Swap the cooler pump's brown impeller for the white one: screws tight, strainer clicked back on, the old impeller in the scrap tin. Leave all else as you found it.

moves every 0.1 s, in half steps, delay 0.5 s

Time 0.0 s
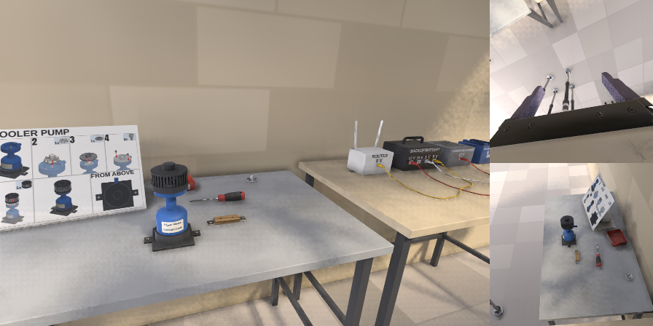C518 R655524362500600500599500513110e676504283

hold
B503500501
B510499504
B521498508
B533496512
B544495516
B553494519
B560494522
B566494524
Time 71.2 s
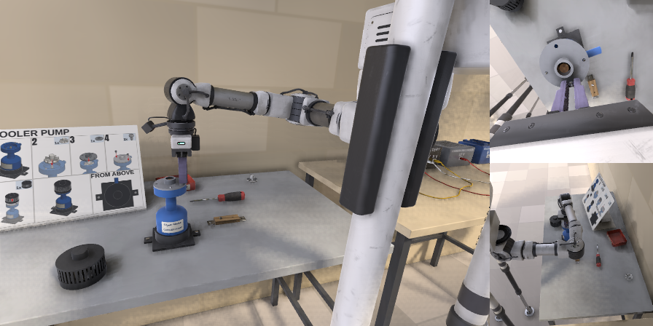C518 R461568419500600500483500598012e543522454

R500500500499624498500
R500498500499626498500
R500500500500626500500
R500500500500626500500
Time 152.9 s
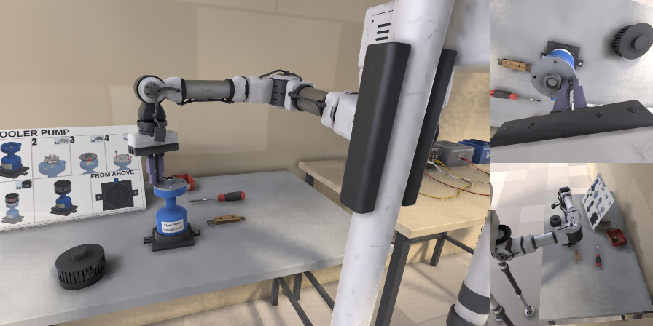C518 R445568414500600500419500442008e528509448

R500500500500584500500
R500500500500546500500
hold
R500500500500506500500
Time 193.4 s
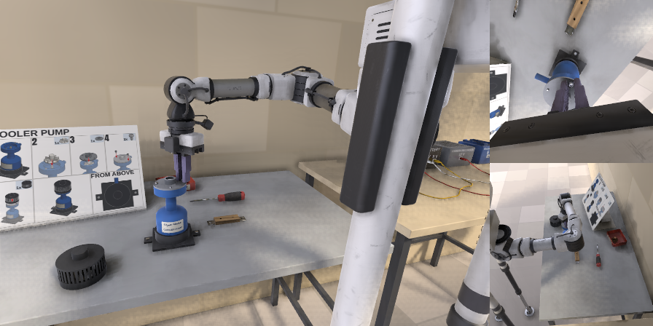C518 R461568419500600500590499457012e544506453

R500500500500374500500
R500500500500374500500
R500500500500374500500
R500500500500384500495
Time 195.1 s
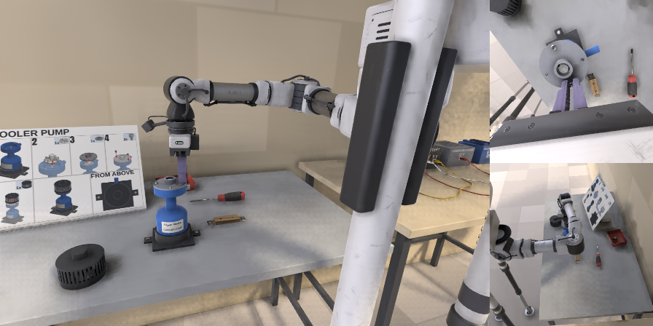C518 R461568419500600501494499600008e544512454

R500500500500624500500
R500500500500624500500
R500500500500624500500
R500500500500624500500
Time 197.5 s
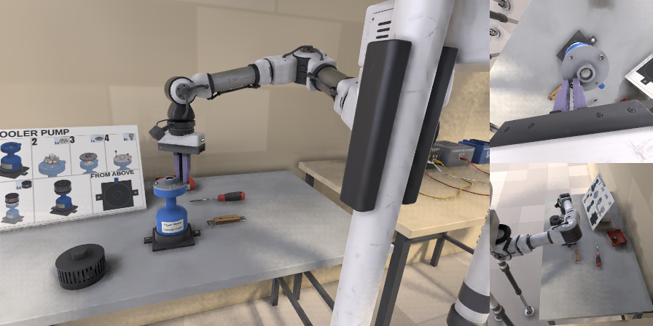C518 R461568419500600500406499535008e544491449

R500500500
hold
hold
hold
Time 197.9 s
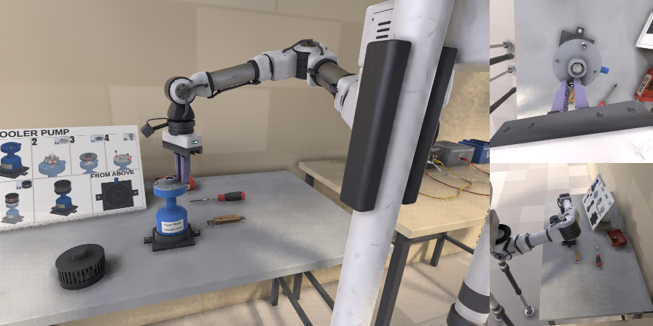C518 R461568419500600500428499569012e543488448

R500500500500452500500
R500500500500404500500
R500500500500376500500
R500500500500374500500
R500500500500374500500
R500500500500376500500
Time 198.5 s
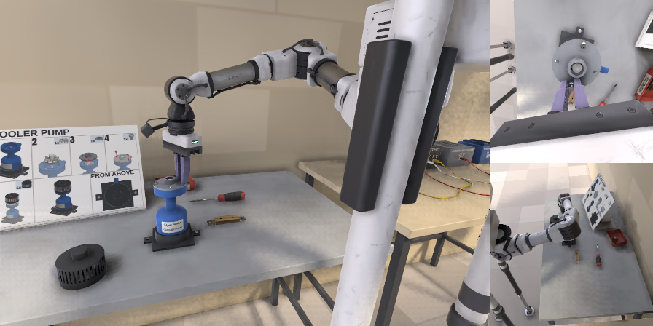C518 R461568419500600501427499568012e543488448

R501500502500376500500
R500502500500374500500
R500500500500374500500
R500500500500374500500
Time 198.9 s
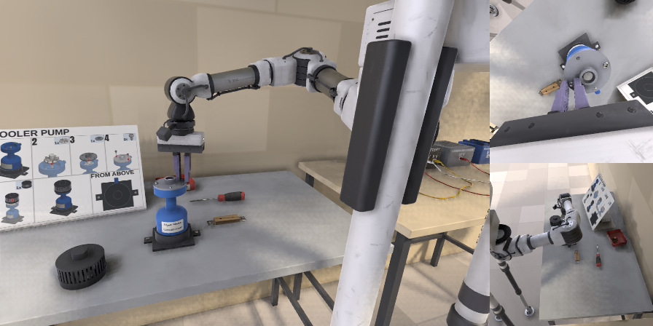C518 R461568419500600500400500491012e544493450

R500500500501376502500
R500502500500376500500
R500500500500376500500
R500500500500374500500
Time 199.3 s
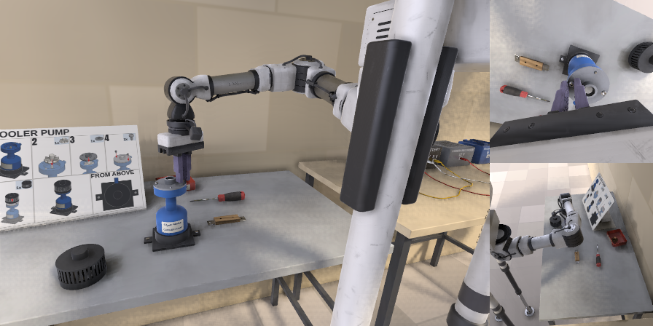C518 R461568419500600500443500418012e544498451

R500500500498374501500
R500500500498374501500
R500500500500376500500
R500500500500374500500
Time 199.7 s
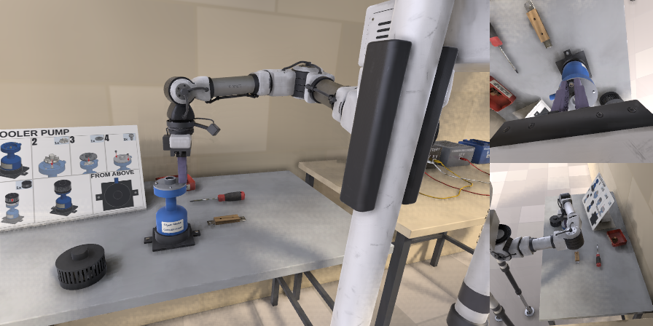C518 R461568419500600500525500403012e544502452

R500500500500374500500
R500500500500374500500
R500500500500376500500
R500500500500376500500
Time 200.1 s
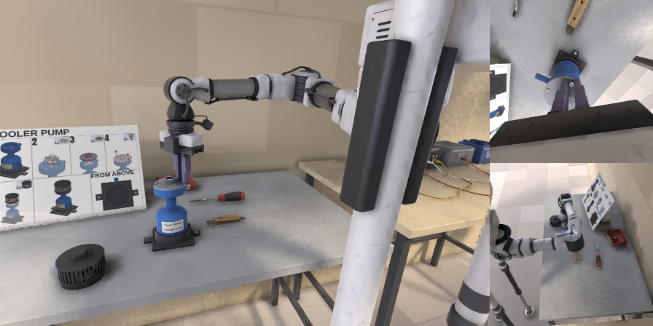C518 R461568419500600499590500457012e544506453

R500500500500374500500
R500500500500374500500
R500500500500374500500
R500500500498384501495
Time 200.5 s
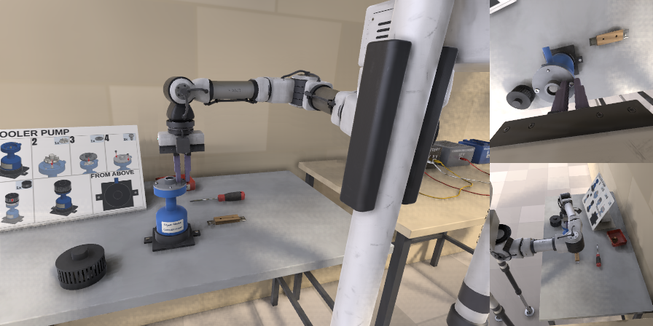C518 R461568419500600500591500542012e544508453

R500500500500424500500
R500500500500468500500
hold
R500500500500508500500
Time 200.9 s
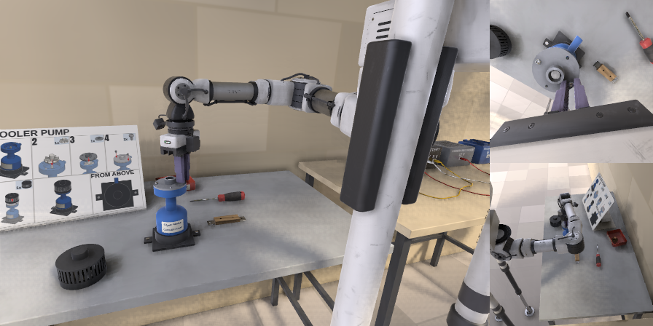C518 R461568419501600500527499596012e544511453

R500500500500548500497e497504499
R500500500500592500500
R500500500500618500500
R500500500500624500500
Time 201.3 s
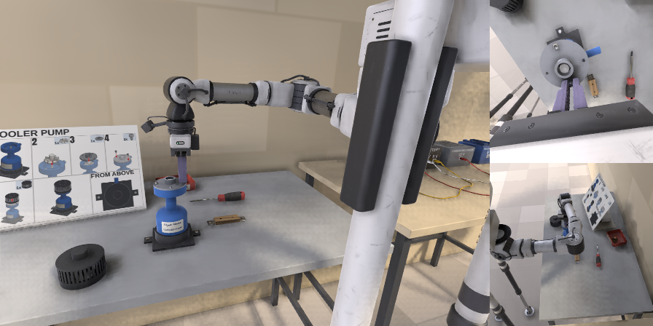C518 R461568419500600500482500598008e544512454

R500500500500624500500
R500500500500624500500
R500500500500624500500
R500500500500624500500e499492498
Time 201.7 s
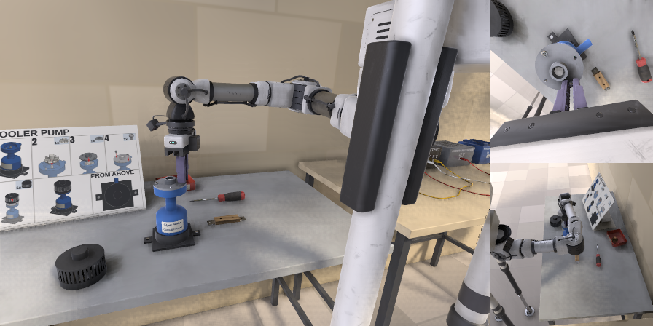C518 R461568419500600500523500597008e544512454

R500500500500624500500
R500500500500624500500
R500500500500624500500
R500500500499624498500
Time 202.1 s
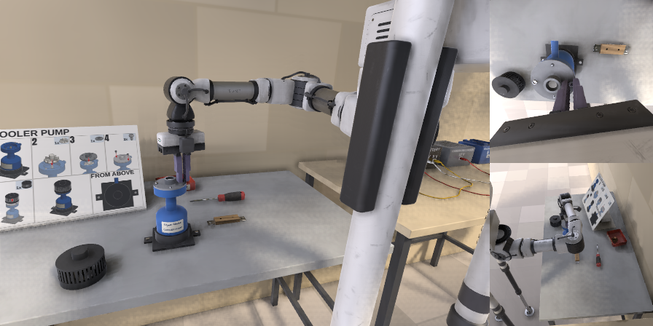C518 R461568419500600500589500546008e544509453

R500500500499624498500
R500500500500622500500e499490498
R500500500500622500500
R500500500500624500500
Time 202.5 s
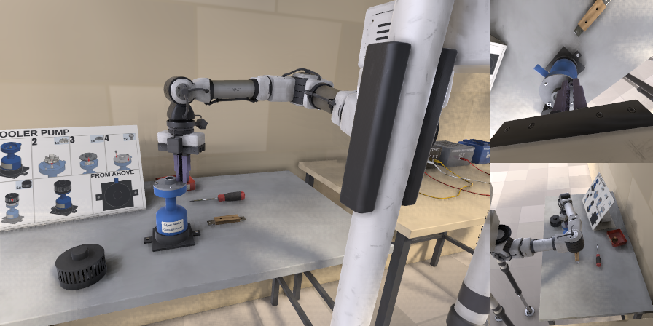C518 R461568419500600500593500463008e544507453

R500500500500624500500
R500500500502624499500
R500500500500624500500
R500500500500624500500
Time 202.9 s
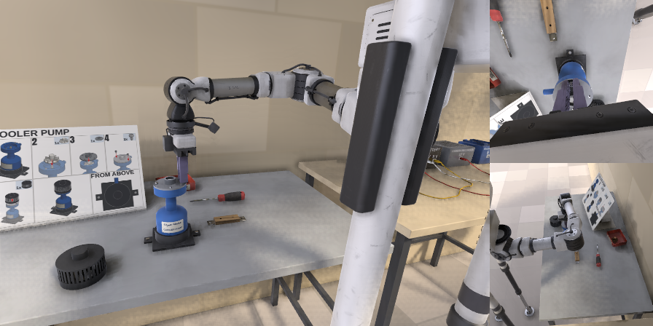C518 R461568419500600500533500406008e544504453

R500500500500624500500
R500500500499624498500
R500500500499624498500e496480493
R500500500499624498500
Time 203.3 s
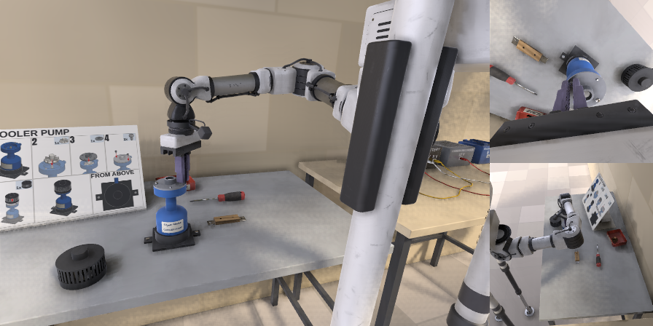C518 R461568419500600500450500414008e544500452

R500500500502624499500
R500500500502616499504
R500500500500582500500
R500500500500546500500
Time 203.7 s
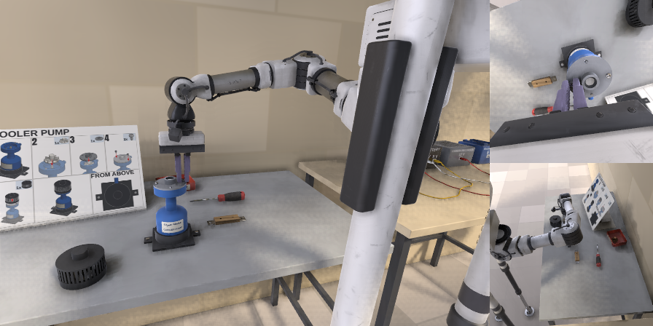C518 R461568419499600500402499482008e544495451

R500500500500518500500
hold
hold
hold
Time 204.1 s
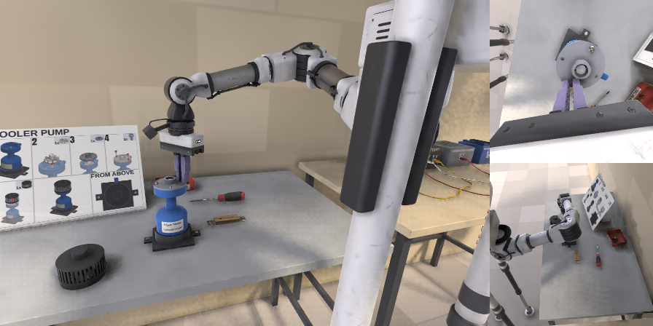C518 R461568419500600501420500560008e543490449

hold
R500500500500452500500
R500500500500402500500
R500500500500376500500
R500500500500376500500
R500500500500376500500
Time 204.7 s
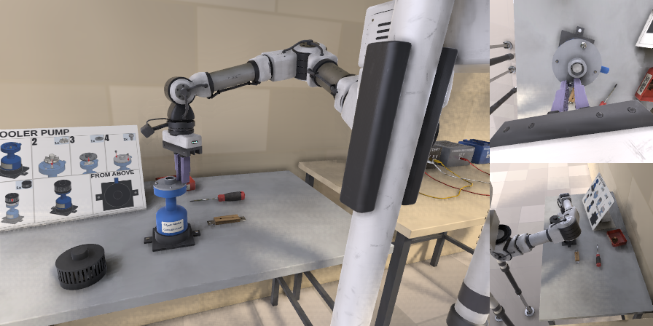C518 R461568419500600500428500569012e543488448

R500500500500374500500
R501502502500374500500
R500500500500374500500
R500500500500376500500
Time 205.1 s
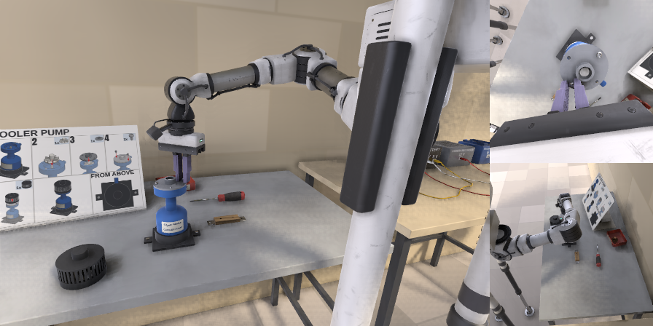C518 R461568419500600500403500523012e544492450

R500500500500376500500
R500500500500374500500
R500500500498374501500
R500500500498374501500
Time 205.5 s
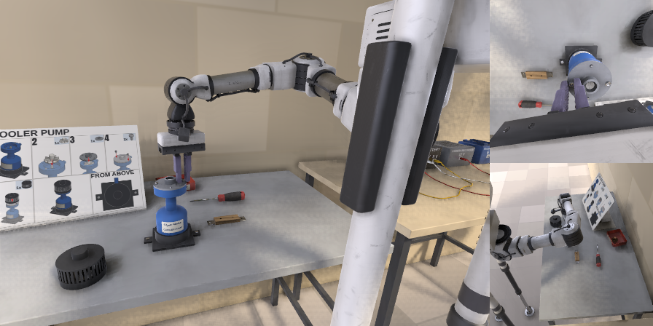C518 R461568419500600500420500441012e544497451

R500502500500376500500
R500500500501376502500
R500500500500374500500
R500500500500374500500
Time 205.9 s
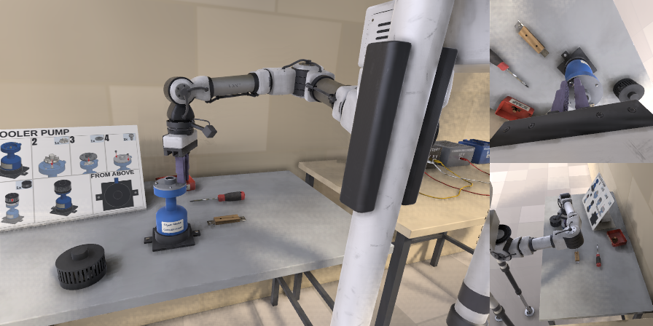C518 R461568419500600500493500400012e544501452

R499500498500374500500
R500500500500376500500
R500500500500376500500
R500500500500374500500
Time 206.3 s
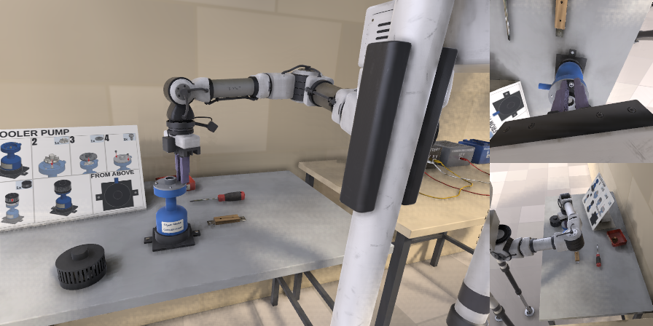C518 R461568419500600500572500430012e544505453

R500500500500374500500
R500500500500374500500
R500500500500376500500
R500500500500376500500
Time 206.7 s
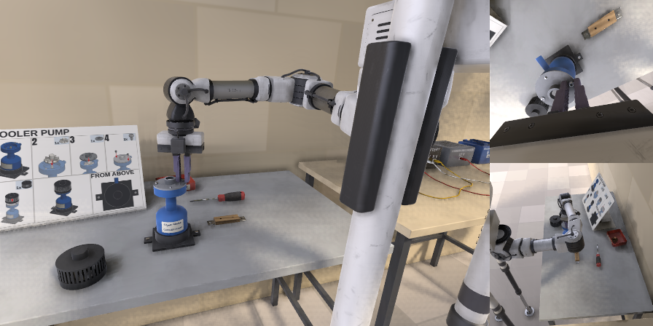C518 R461568419500600500599500510012e544508453

R500500500500382500495
R500500500500422500500
R500500500500468500500
hold
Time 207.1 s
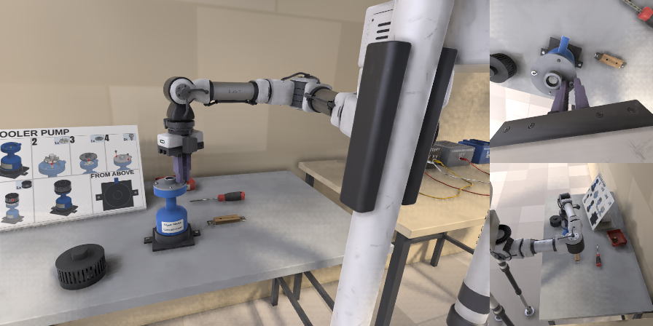C518 R461568419500600500556500583012e544510453

hold
hold
R500500500500508500497
R500500500500548500500e497504499
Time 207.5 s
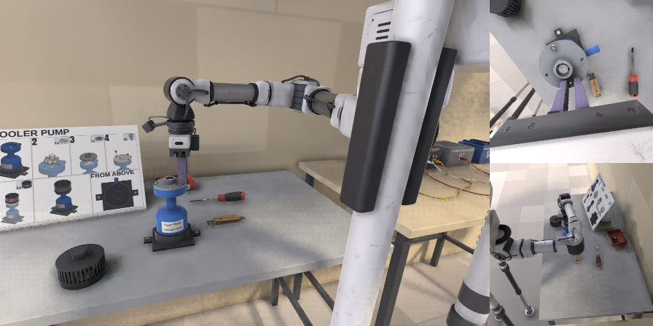C518 R461568419500600500484500599012e544512454

R500500500500592500500
R500500500500618500500
R500500500500622500500
R500500500500624500500
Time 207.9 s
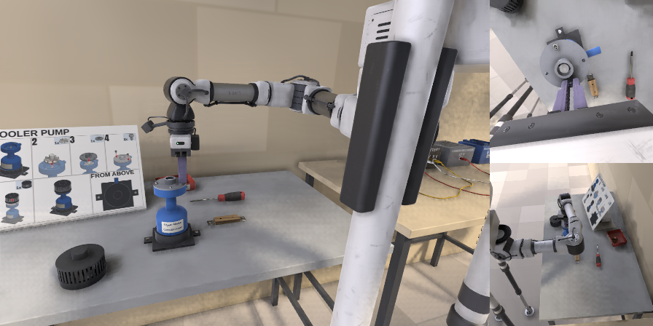C518 R461568419500600500482500598008e544512454

R500500500500624500500
R500500500500624500500e500494500
R500500500500624500500
R500500500500624500500
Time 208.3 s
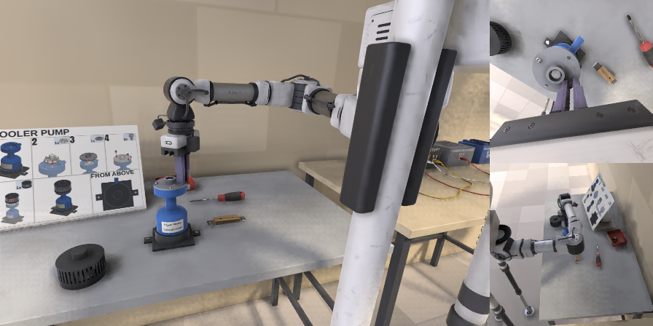C518 R461568419500600501543499590008e544512454

R500500500500624500500
R500500500500624500500
R500500500500624500500
R500500500500622500500
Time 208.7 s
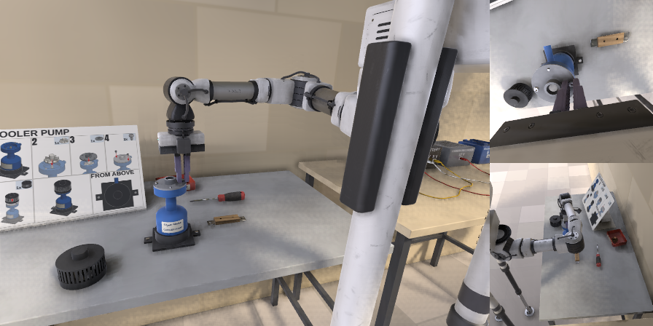C518 R461568419500600500597500526008e544509453

R500500500500622500500
R500500500500624500500
R500500500500624500500e501488497
R500500500500624500500
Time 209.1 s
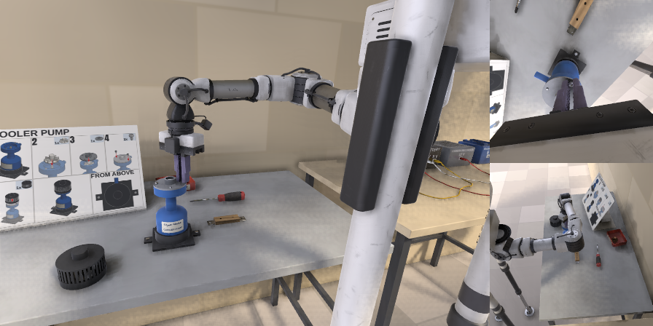C518 R461568419500600500583500444008e544507453

R500500500500624500500
R500500500500624500500
R500500500500624500500
R500500500500624500500
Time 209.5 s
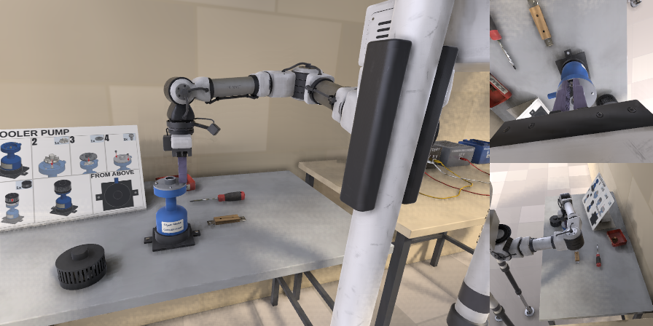C518 R461568419500600500512500401008e544503453

R500500500499624498500
R500500500499624498500e497480495
R500500500500624500500
R500500500502624499500
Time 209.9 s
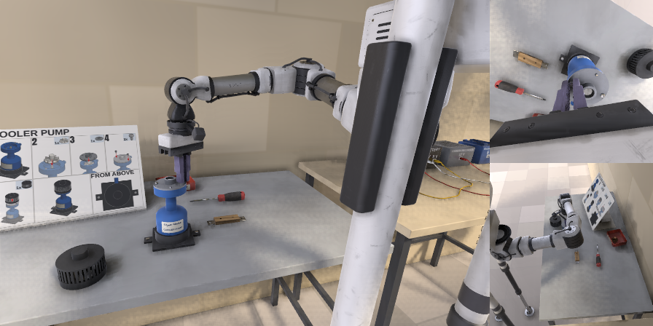C518 R461568419499600500432499426008e544500452

R500500500499616498504
R500500500499584498500
R500500500500546500500
hold
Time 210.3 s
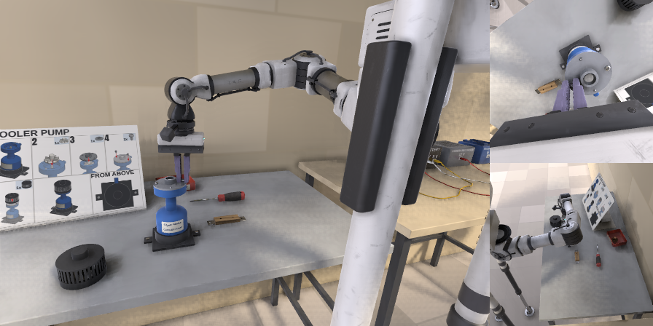C518 R461568419500600500400500503008e544495451

R500500500500504500500
hold
hold
hold
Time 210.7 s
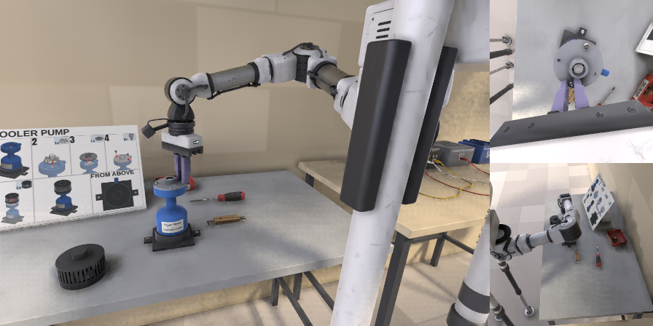C518 R461569419500600500425500566012e544490449

hold
R500500500500452500500
R500500500500404500500
R500500500500376500500
R500500500500374500500
R500500500500374500500
R500500500501376502500
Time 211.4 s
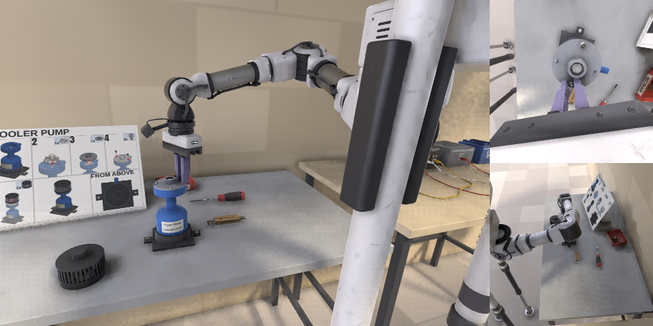C518 R461569419500600500428500569012e543489449

R500500500501376502500e502532508
R500500500500374500500
R500500500500374500500
R500500500500374500500
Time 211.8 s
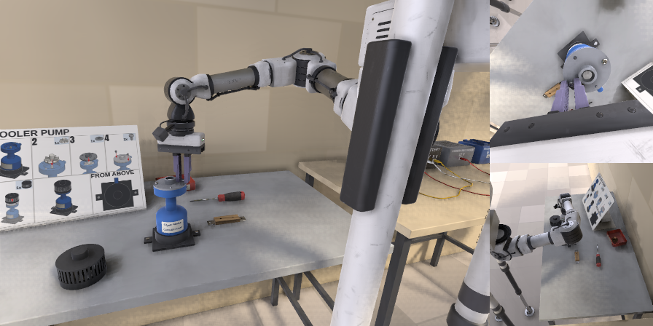C518 R461568419500600500400500502012e544494450

R500500500500376500500
R500500500500376500500
R500500500500374500500
R500500500500374500500
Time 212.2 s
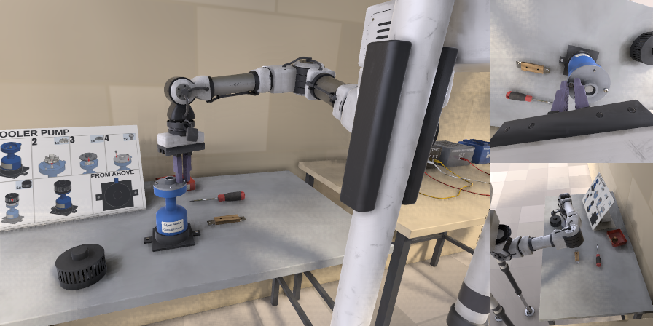C518 R461568419500600500434500425012e544500452

R500500500500374500500
R500502500498376501500
R500502500498376501500
R500500500500374500500
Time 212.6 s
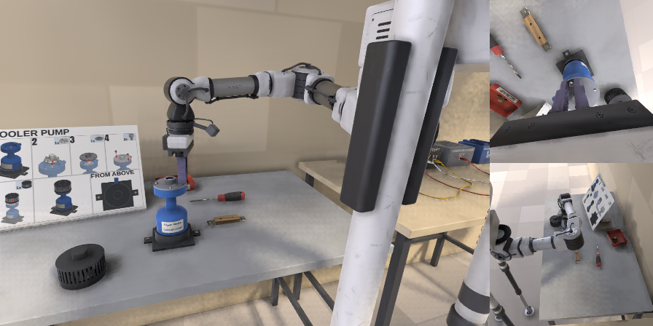C518 R461568419500600500515500401012e544504453

R500498500500374500500
R500500500500374500500
R500500500500376500500
R500500500500376500500
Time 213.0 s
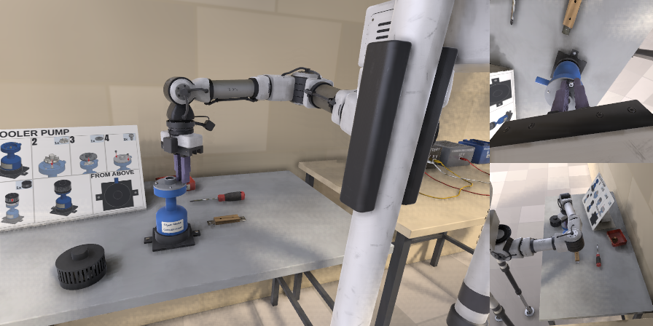C518 R461568419500600500585500448012e544507453

R500500500500374500500
R500500500500374500500
R500500500500374500500
R500500500500382500495
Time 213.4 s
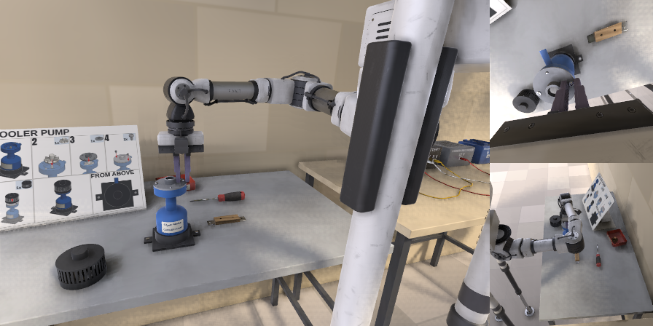C518 R461568419500600500595500532012e544509453

R500500500500424500500
R500500500500468500500
hold
R500500500500508500500
